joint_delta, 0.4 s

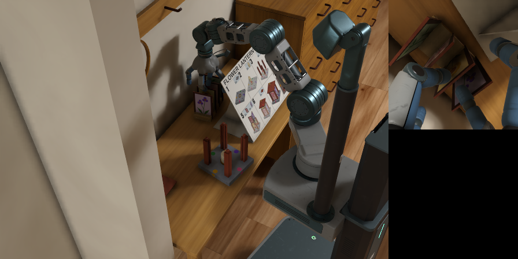R joints 42 -45 35 79 0 66 -105, 638 -83 948, 0 0 -100, -32 95 0, 16, tips 0 -18 157, 79 0 157, 0 18 157, -79 0 157. Torso joints 585. Base. Camera -423 1075 2224, 51 -51 -70, -74 -67 -6

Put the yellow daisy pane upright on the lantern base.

R503496511511500478501499t500500500i500500500m500500500r499500500 B500500500
